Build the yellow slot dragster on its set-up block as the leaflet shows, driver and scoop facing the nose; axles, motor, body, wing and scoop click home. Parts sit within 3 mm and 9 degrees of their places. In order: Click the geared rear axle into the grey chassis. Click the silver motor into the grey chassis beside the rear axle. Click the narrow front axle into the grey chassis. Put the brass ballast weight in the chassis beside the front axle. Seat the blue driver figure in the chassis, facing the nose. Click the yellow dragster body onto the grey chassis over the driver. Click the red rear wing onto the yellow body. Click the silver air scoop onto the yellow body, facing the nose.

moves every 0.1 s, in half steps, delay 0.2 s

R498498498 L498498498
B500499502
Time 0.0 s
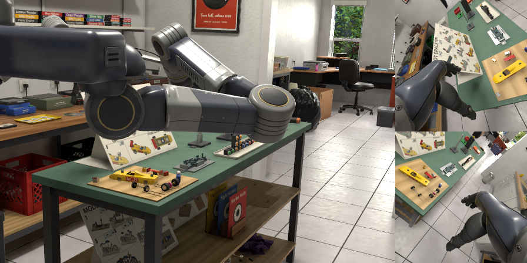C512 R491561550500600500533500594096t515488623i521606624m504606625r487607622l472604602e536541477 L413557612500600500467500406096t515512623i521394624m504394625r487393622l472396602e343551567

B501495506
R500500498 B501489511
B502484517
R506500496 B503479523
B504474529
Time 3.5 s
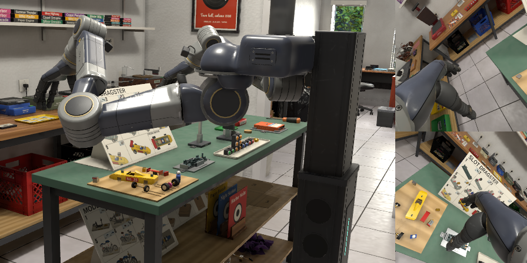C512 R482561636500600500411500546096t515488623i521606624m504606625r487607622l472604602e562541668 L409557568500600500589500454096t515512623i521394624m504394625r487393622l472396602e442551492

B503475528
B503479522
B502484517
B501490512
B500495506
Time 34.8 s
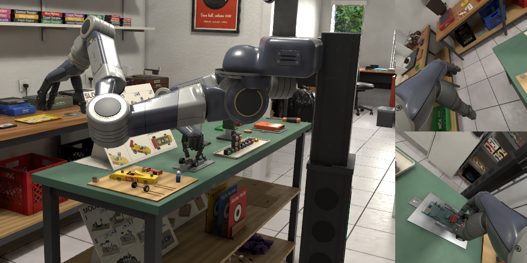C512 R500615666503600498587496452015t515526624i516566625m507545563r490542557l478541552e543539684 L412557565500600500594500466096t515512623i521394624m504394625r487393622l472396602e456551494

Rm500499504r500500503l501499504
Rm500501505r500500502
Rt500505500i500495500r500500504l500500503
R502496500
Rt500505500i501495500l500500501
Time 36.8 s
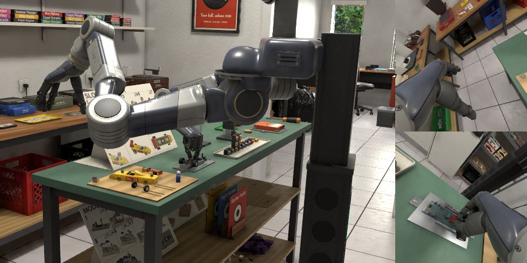C512 R500615666503600498587496452000t516538624i516553625m507544569r490541562l479539556e542539684 L412558565500600500594500466096t515512623i521394624m504394625r487393622l472396602e456551494

hold
R502498500t500501499i500499499
Rt499496500i499506500m500500502r500500502l500500502
R502500498t499489501i498513501m499501503
R502502498t499487501i498515501m499501503
R502506498i499511501m500500502r500500502l500500502
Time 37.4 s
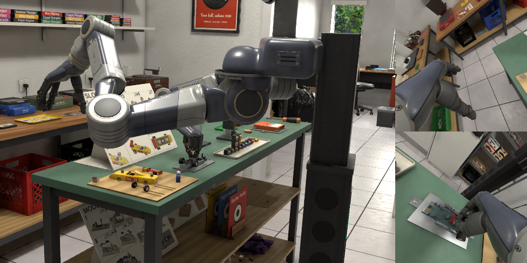C512 R500615666503600498587496452000t515537623i516554624m507544570r490541562l479540556e543539684 L412558565500600500594500466096t515512623i521394624m504394625r487393622l472396602e456551494

R500508498m500500502r500500502
R500510500r500500502
R502510500m500499501r500500502l500499501
Rm500499501
Rt501500501r500499501
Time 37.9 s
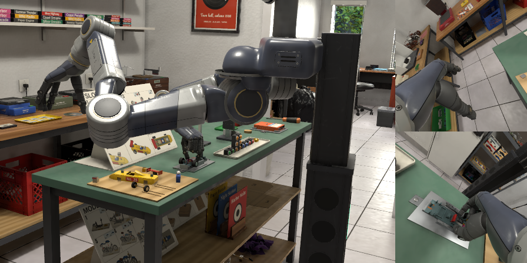C512 R500617666503600498587496451015t514526624i515567625m506545573r490541564l478540558e542540684 L412557565500600500594500466096t515512623i521394624m504394625r487393622l472396602e456551494

Rl501500501
hold
Rt501504500i500497500
R504506498t500505500i500496500
Rt500505500i500496500
Rt500506500i500496500
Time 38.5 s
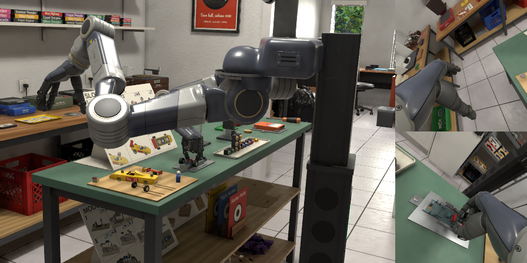C512 R499617666503600498587497451013t515527625i515566625m506544574r490540566l479539560e542540684 L412558565500600500594500466096t515512623i521394624m504394625r487393622l472396602e456551494

R504508498t500505499i500497499
Rt501510497i501492498m500500498r500500498l500500498
Ri501493498m500500497r500500497
Rm500500497r500500497l500500497
Rt501508498i501493498m500500497r500500497
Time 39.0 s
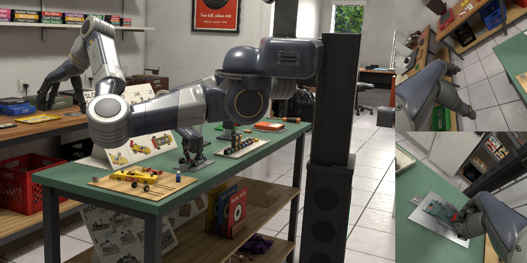C512 R500618666503600498587497451007t515531624i516562625m506544573r490540565l479539559e542540684 L412558564500600500594500466096t515512623i521394624m504394625r487393622l472396602e456551494

Rt501509498i501492498m500500497r500500497l500500498
Rt501510498i501491498m500500497l500500498
Rt501511497i501490497m500500497r500501498l501501498
Rt501512497i502489497m500500497r500501498l501501498
Rt501513496i502488496m500500497r500501498l500501498
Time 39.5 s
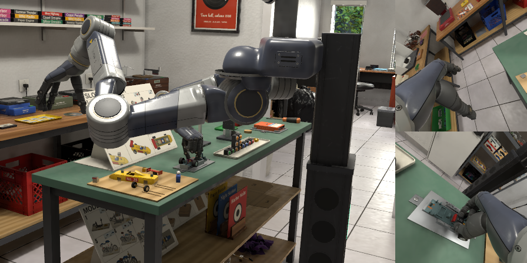C512 R500618666503600498587496452006t515531624i515561625m506544568r490540561l479540555e542541684 L412557565500600500594500466096t515512623i521394624m504394625r487393622l472396602e456551494

hold
Rm500501497r499501498l500500498
R504500500498500502500
R504498500496500502500
R504496500494500503500r500501498l500501499
R504494500494500503500
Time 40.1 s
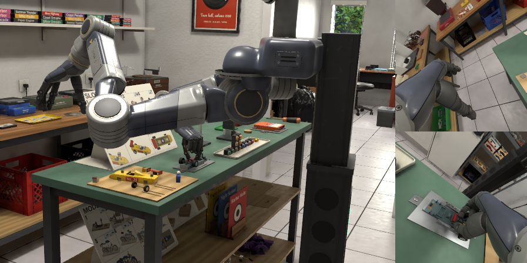C512 R500618666503600498587496451007t515531624i516561625m507545563r490541558l479541552e543541684 L412558565500600500594500466096t515512623i521394624m504394625r487393622l472396602e456551494

hold
hold
Rt501508498i501493498r500501500
Rm500500501r500500501l500500501
R500500500
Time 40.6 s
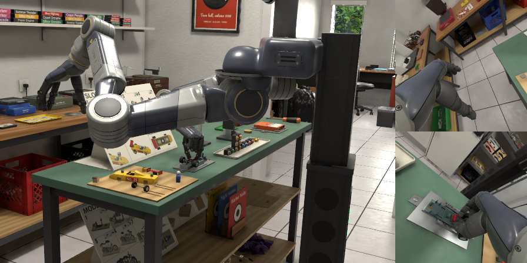C512 R500617666501600494587496452006t515532624i516561625m507545563r490542556l478542551e544541685 L412557565500600500594500466096t515512623i521394624m504394625r487393622l472396602e456551494

R500500502t501506499i501495499m500499502r500500502l501499502
R500502502504502500500m500499503r500499502
R500504500506502497500
R502506498506500497500
R502506498504500498500i501494498m500500502r500500501l500500501
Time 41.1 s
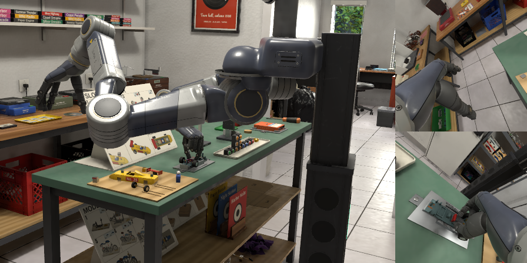C512 R500617666502600495587496451006t515532624i516561625m507544565r490542558l479541553e544541685 L412557565500600500594500466096t515512623i521394624m504394625r487393622l472396602e456551494

hold
R502506498
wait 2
Rt500503499i500497499
Rt499500500i500499500
Rt500498500i500501500
R502500498t500497500i500503500
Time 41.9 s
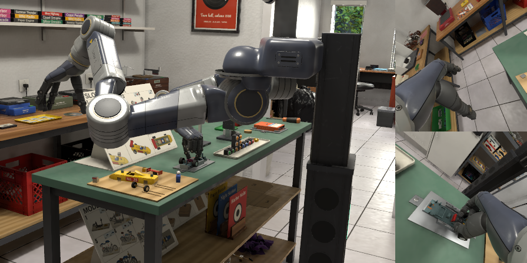C512 R500617666503600498587496451006t515532624i516561625m507544568r490542560l478541554e542541684 L412558565500600500594500466096t515512623i521394624m504394625r487393622l472396602e456551494

R502486498t500496500i500504500
R502472498t500493500i500507500m500500502r500500502l500499501e498482502
R502462498l500499503e500474500 Le500498500
R502458498i499504500m500500502l500499504e502478500
R502472498m500500504r500500502l501499504e502488500
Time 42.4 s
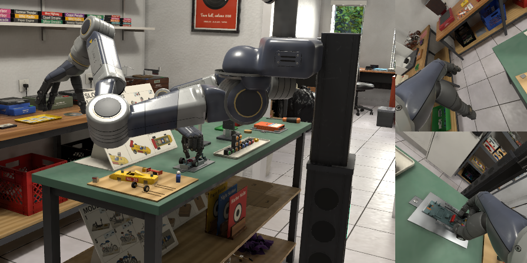C512 R499615666503600498587496451014t515527624i516566625m507544568r490541560l478540554e543539684 L412557565500600500594500466096t515512623i521394624m504394625r487393622l472396602e456551494

hold
Rr500500502
Rm499500502r500500502
R497498492t500495500i500505500
R478494456500502500500t500487500i500513500
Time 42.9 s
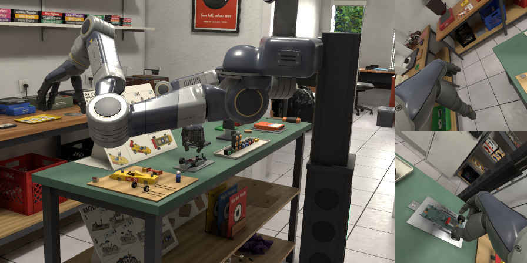C512 R500609666503600498587496451019t515523624i515570625m507544573r490541563l479539559e544536685 L412557565500600500594500466096t515512623i521394624m504394625r487393622l472396602e456551494

R459490417500504500500t500482500i500518500r500499501e446504483
R449492402502504500500e438506477
R447496400502504500500r500499501e433512472
R449500398500506502500t500497500e433512468
R449500400e435514463
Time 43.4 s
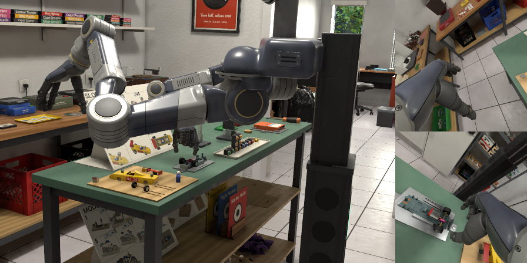C512 R492608651504600498586496449044t515507624i515587625m506544574r490541565l479539559e534537681 L412557565500600500594500466096t515512623i521394624m504394625r487393622l472396602e456551494

R449498400498504500500e432514456
R449500400498506500500e429512448
R449500400e431510442
R449498402500504502500e436510437
R449498402500506502500e438512431
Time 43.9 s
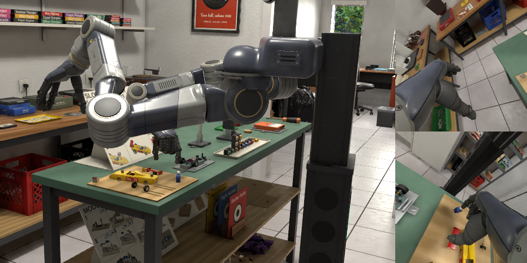C512 R477608623504600498583496445048t515504624i515589625m506544574r490540566l479539559e515540670 L412557565500600500594500466096t515512623i521394624m504394625r487393622l472396602e456551494

R454502404e444512427
R461508419500504502500e452518432
R469510438e465516443
R483510467e481510466
Re495504488
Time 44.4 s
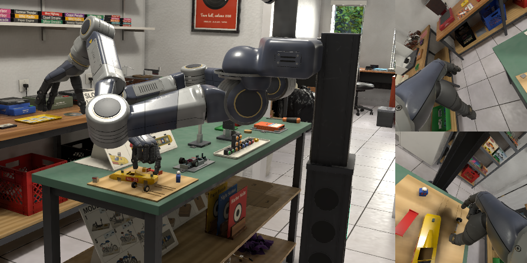C512 R463609597503600499581496442048t515504624i515589625m506544574r490540566l479539559e499543651 L412558564500600500594500466096t515512623i521394624m504394625r487393622l472396602e456551494

R504500502
hold
hold
hold
R502498502
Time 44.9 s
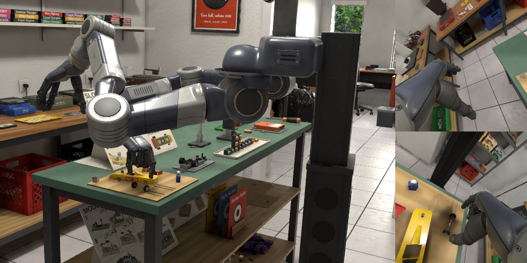C512 R461610593503600498581497441048t515504624i515589625m506544574r490540566l479539559e497545647 L412558564500600500594500466096t515512623i521394624m504394625r487393622l472396602e456551494

R502496502
hold
hold
hold
R502528502
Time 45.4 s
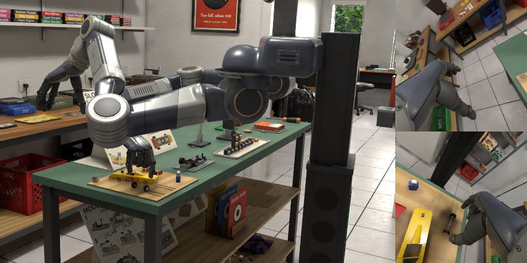C512 R460610593503600498581497441048t515504624i515589625m506544574r490540566l479539559e497544647 L412558564500600500594500466096t515512623i521394624m504394625r487393622l472396602e456551494

R502554504e497528490
R502550504498500498500e495524486
R502530502
R504514500
R504504500
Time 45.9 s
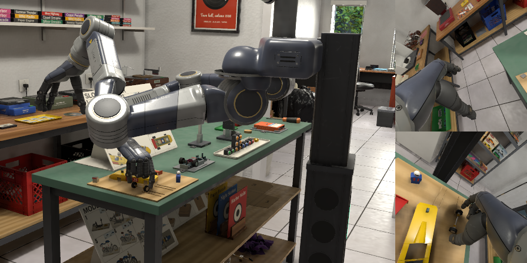C512 R460619593504600497581495441048t515504624i515589625m506544574r490540566l479539559e497549645 L412558564500600500594500466096t515512623i521394624m504394625r487393622l472396602e456551494

hold
hold
R502500502t500504500i500494500
R502502502t500511500
Ri500493500
Rt500504500i500494500
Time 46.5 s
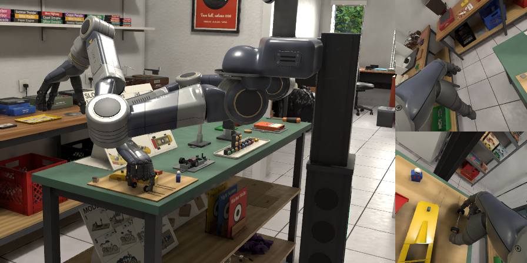C512 R460620593503600497581496441044t515506624i515586625m506544574r490540566l479539559e497550645 L412558564500600500594500466096t515512623i521394624m504394625r487393622l472396602e456551494

Rt500498500i500499500
Rt501509499i501488499m500500499r500500499l500500499
Rt502524497i502478497m501500497r500500497l500500498
Rt502533493i503470494l501500497
R502498500m500500497r500500497
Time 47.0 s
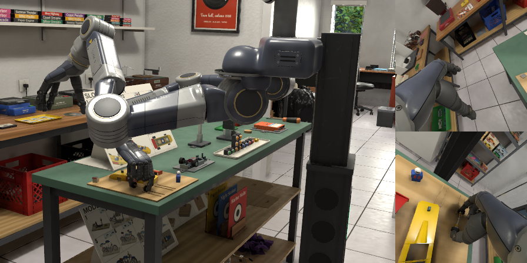C512 R460621593503600497581496441036t515511624i515581625m506544574r490540566l479539559e497550645 L412558564500600500594500466096t515512623i521394624m504394625r487393622l472396602e456551494

R502484500t502532493i503469493m500500497r500500497l501501497
R506468503t502528494i503471494m500500497
R518446525500498502500t502524496i503475496m500500497r500500497l500500498
R530432550502498502500t501519497i502481497m500500497r500500497l500500498e529458554
R543450575502498502500t501515498i501485498m500500497l500500498e542460567
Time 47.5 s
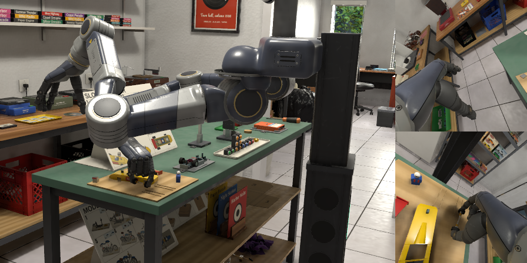C512 R461616594503600497581496442033t515514624i515580625m506544569r491540561l479540555e497548646 L412558564500600500594500466096t515512623i521394624m504394625r487393622l472396602e456551494

R552478590502496502500t501512499i501488499m500500497r499501498l500501498e550478570
R557496598502496502500t501510499i501489499m500500497e560490569
R557498598502496502500t500512499i501488499m500501498r499501499l500501499e564490565
R556498596502496502500t500517498i501484498m500501498r500501499l500501499e569484558
R558500593502496502500t501520497i502481497e571488552
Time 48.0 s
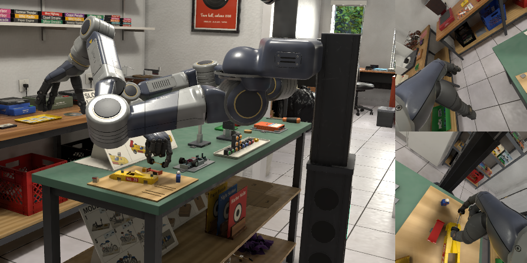C512 R473607617500600500583499444035t515513625i515581625m506544564r490541557l479540552e510540665 L412557565500600500594500466096t515512623i521394624m504394625r487393622l472396602e456551494

R556500594502496502500t502521497i502480497r500501499l500501499e572488546
R554498596502496502500i502481497r500501499e570486538
R556498596502496502500t501519497r500502499e573488534
R556500596502496502500e571490528
R556500594502496502500e568488522
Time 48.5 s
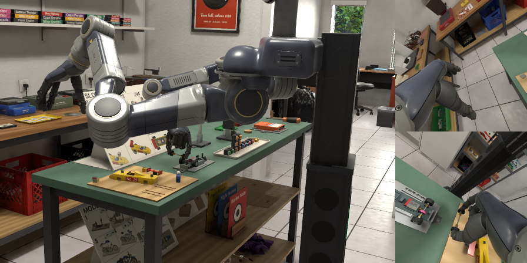C512 R488607644497600501585503447035t515513624i515580625m506545563r490542556l478542551e531536680 L412558565500600500594500466096t515512623i521394624m504394625r487393622l472396602e456551494

R554500594504496504500e564486517
R554502594504496504500t501518498i501482498e561490513
R554508590502496502500e555498509
R542524571e535506505
R528538546502498502500e516514503
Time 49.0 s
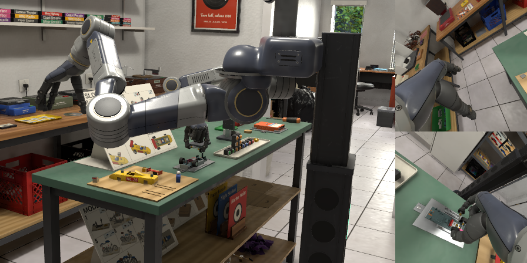C512 R504608671494600503587506450035t515513624i515580625m506545563r490543556l478542551e551533686 L412557565500600500594500466096t515512623i521394624m504394625r487393622l472396602e456551494

R514526521t502517498i502483498
Ri502484498
Rt501516498
Rt501517498
Rt501519497i502482497
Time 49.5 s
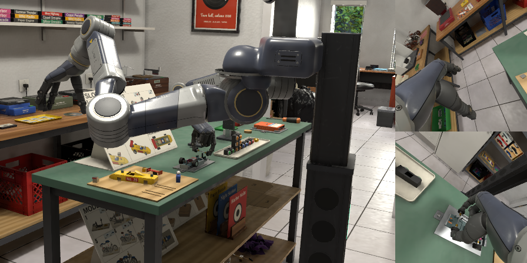C512 R509614680493600503587508452035t515513625i515580626m506545563r490543556l478542551e557535687 L412558565500600500594500466096t515512623i521394624m504394625r487393622l472396602e456551494

Rt501520497i502481497
hold
R500500496t501519497
hold
hold
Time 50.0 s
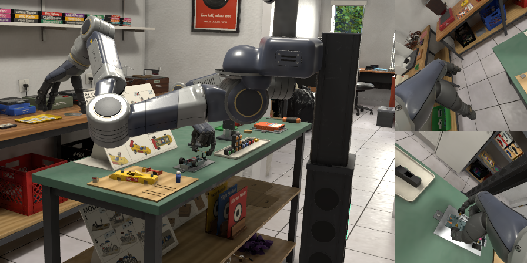C512 R508614680493600503587508452035t515513625i516580626m506545563r490543556l478542551e557534687 L412558565500600500594500466096t515512623i521394624m504394625r487393622l472396602e456551494

R502498498t501518497i501483497
hold
R502506498
R502520498500502500500
R502526496t501520497i501482497
R502518498
R500508500
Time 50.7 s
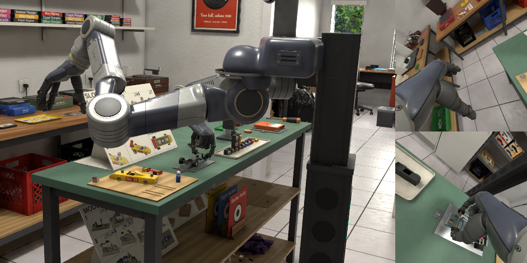C512 R508617680493600503587507451035t515513624i515580625m506545563r490543556l478542551e557536687 L412557565500600500594500466096t515512623i521394624m504394625r487393622l472396602e456551494

R498504500
R494502501t501519498
R494500503500500498500
R494500503495500492500
R496502500490502483500
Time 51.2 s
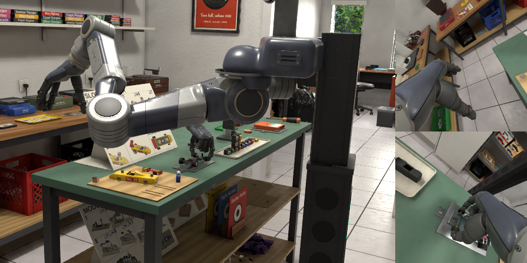C512 R507619680494600503587507451035t515513624i515580625m506545563r490543556l478542551e555538687 L412557565500600500594500466096t515512623i521394624m504394625r487393622l472396602e456551494

R500502498491502485500t501517498i502482498
R506502496495500492500e486502497
hold
R504500498
R502502500
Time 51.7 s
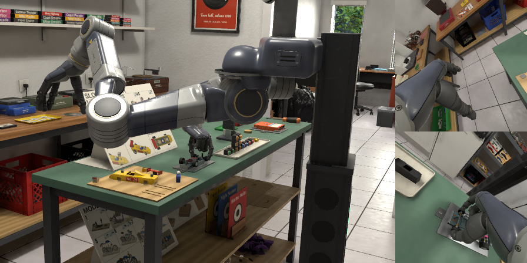C512 R507620680504600497587495450035t515513625i515580625m506545563r490543556l478542551e549541686 L412558565500600500594500466096t515512623i521394624m504394625r487393622l472396602e456551494

Rt501519497
hold
Ri502481497
hold
R502502498t502529493i503470493m500500501r500500501l500500501
R502504498t504540488i505461488
R502508498i505461488
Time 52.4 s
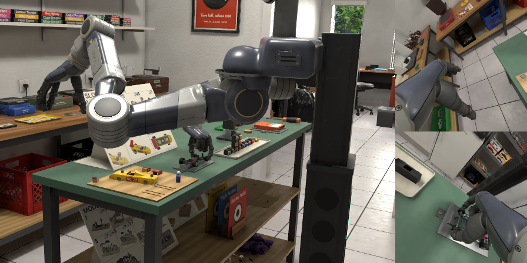C512 R507620680504600497587496450034t515513624i515581625m506545563r490543556l478542551e549540686 L412558565500600500594500466096t515512623i521394624m504394625r487393622l472396602e456551494

R502516498t504539489m500500499r499500499
R504520502t503537490i500462489l501500499
Rt502535491i499464490
Rt502533492i499466491
Rt503529494i501469493
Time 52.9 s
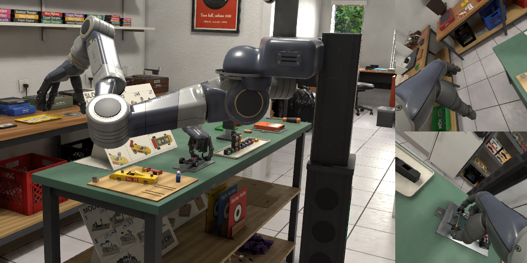C512 R507620680504600498586496450033t515514624i518580625m506545563r490543556l478542551e549541686 L412557564500600500594500466096t515512623i521394624m504394625r487393622l472396602e456551494

Rt503526495i502473495
R502514498t503523496i502476496
R502504498t503522497i502477497
R502496498502500498500i502477496
R502492496506500496500t504526496i503474495
R502490496508500497500t504529494i503471493
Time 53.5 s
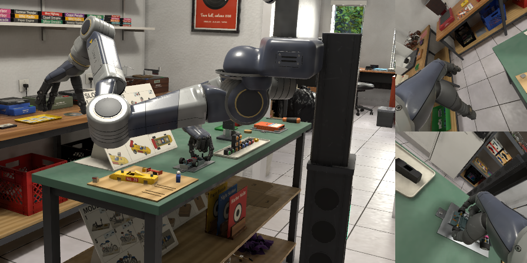C512 R508620680504600498587496450034t513514624i515580625m506545562r489543556l478542551e549541686 L412558564500600500594500466096t515512623i521394624m504394625r487393622l472396602e456551494

Rt503530493i503470493
R502496498t503531493i503469493
hold
hold
R500502496498500500500t503530493i502470493
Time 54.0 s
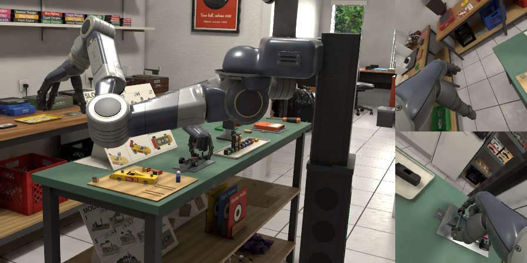C512 R508618680505600502587496450034t514514624i516580625m506545562r489543556l478542551e549540686 L412557565500600500594500466096t515512623i521394624m504394625r487393622l472396602e456551494

R499504494496500500500t503529494i502471494
R502506496496500502500
R502506496494500504500t502527494i502472494
R502504498i502473494e500502500
R502504500t502526495e492498499
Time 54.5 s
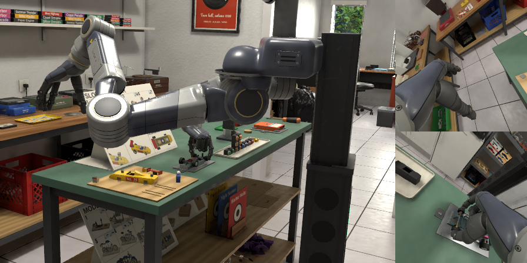C512 R507620680505600500587495450034t514514624i516580625m506545562r489543556l478542551e549541686 L412557565500600500594500466096t515512623i521394624m504394625r487393622l472396602e456551494

R502502500t502527495
hold
hold
hold
R502504498t501514498i501486498
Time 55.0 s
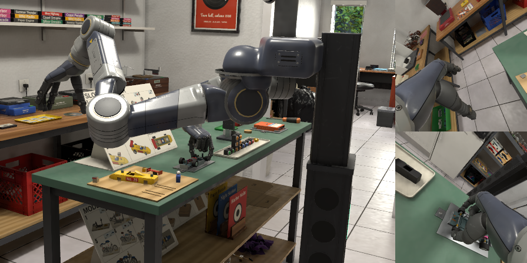C512 R508620680504600498587496450034t514513624i516580625m506545562r489543556l478542551e549540686 L412558565500600500594500466096t515512623i521394624m504394625r487393622l472396602e456551494

Rt501500500i500500501
R502502498t500499500i500502500
R502498498t500498500i500503500
R502486498t500497500i500503500
R502472500t500492500i500507500m500499503r500499502l500499501
R502460500t501492500m500499507r501497503l501498505
R502458498t501495500m500498507r500499505l500499504
R502472498m500499507r500499503l501498504
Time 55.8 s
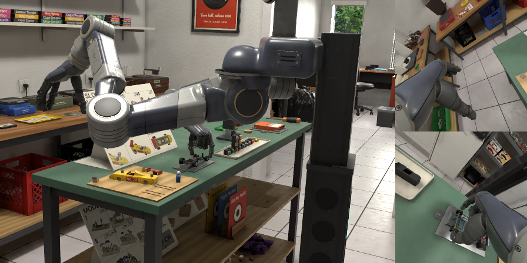C512 R508616680504600498587496450044t514506624i516587626m506544564r490542557l478541551e550539686 L412558565500600500594500466096t515512623i521394624m504394625r487393622l472396602e456551494

Rm500500505r500501505l500499504
Rm500501504r500499505l501499504
Rr500499505
R495498492500504500500t500505500i499496500l500500502
R467492471500522500500t500513500i499489500l500500501e471500494
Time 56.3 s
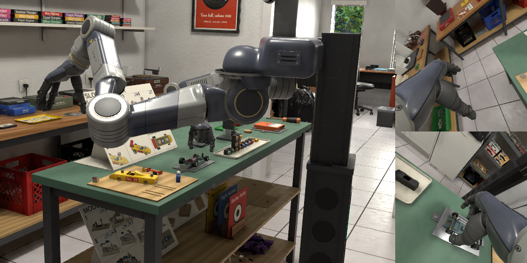C512 R508611680504600498587496450048t515503624i516589626m506543573r490541564l479539558e551536686 L412557565500600500594500466096t515512623i521394624m504394625r487393622l472396602e456551494

R437488449500538500500i499489500
R424490438500546500500t500511500i500489500
R422494436500548500500t500509500i500495500e457520490
R422496436500548502500t500502500i500494500e459512489
R422496436500550502500t500502500i500496500e461512487
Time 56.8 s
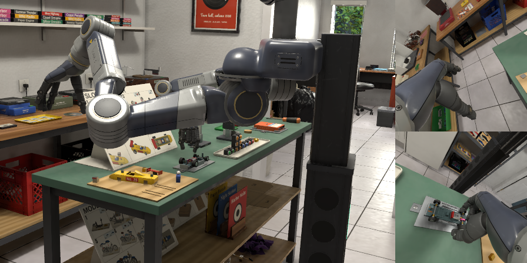C512 R494609669503600497568495427028t515517624i515576626m506544574r490540566l479539560e544538685 L412558565500600500594500466096t515512623i521394624m504394625r487393622l472396602e456551494

R422496436500550502500t500499500e463514487
R422496436500548502500t501509499i502490498m500500499r500500499l500500499e467512487
R422498436500548502500t500502500i500499500m500500501r500501500l501500500e471514486
R424500438500548502500t500501500m500500501e471512486
R435504447500542502500m500500501r500500501e471508486
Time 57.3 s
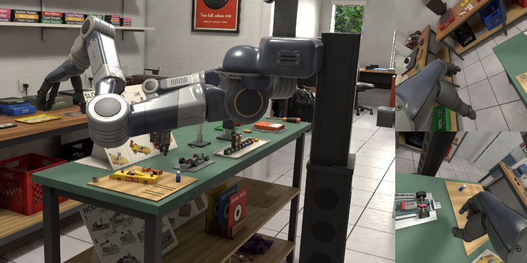C512 R471608652502600496528496404018t515523624i516568625m506544573r490540566l478539559e534541681 L412558565500600500594500466096t515512623i521394624m504394625r487393622l472396602e456551494

R452510458500532502500
R476508476500518502500i500501500
R493502493
hold
hold
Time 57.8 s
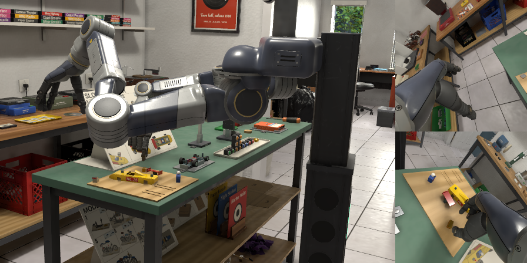C512 R458610641501600496499496400021t515522624i515572626m506543575r490540566l479539560e528543678 L412558565500600500594500466096t515512623i521394624m504394625r487393622l472396602e456551494

hold
hold
R504500500
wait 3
R502526502502498500500
R500552504
R500548502e489524491
